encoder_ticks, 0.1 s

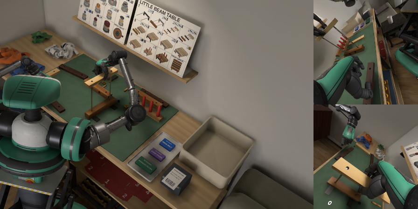R joints 102 47 -59 87 104 -87 -20, 549 -159 1096, -2 1 -100, 45 89 1, 32, tips 15 23 124, 21 70 125, 4 71 125, -12 70 122, -27 68 109. L joints 77 56 -55 104 108 -82 -48, 471 152 941, 0 0 -100, 5 100 0, 26, tips 16 -18 106, 16 -76 108, 6 -43 74, -10 -40 66, -21 -39 60. Torso joints 191. Base. Camera -834 -581 2232, 74 4 -67, 18 -97 14
3204,2583,1375,3035,3227,1060,1826,32,15,23,124,21,70,125,4,71,125,-12,70,122,-27,68,109,2925,2680,1422,3233,3275,1110,1507,26,16,-18,106,16,-76,108,6,-43,74,-10,-40,66,-21,-39,60,191,0,0,2048

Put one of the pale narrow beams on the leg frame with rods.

3183,2595,1374,3056,3221,1078,1824,17,16,49,116,21,57,122,5,64,123,-12,66,121,-27,68,109,2925,2680,1422,3234,3275,1110,1507,27,16,-17,106,16,-76,108,6,-43,74,-10,-40,66,-21,-39,59,191,0,0,2048
